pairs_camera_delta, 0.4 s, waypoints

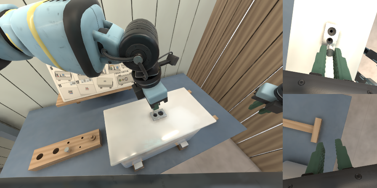R 469 60 400, 24 46 85, 73 50 -47, 21. L 44 35 344, 22 60 77, 36 68 -64, 14. Base. Head -1 47. Camera 617, 0 -68 -73

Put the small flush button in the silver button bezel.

R: position x=+0 y=+0 z=+0 | L: position x=+11 y=+4 z=+9 rotation rx=-0.5 ry=-0.3 rz=+0.3 grip=-13 | head pan=-0.1 tilt=+0.0
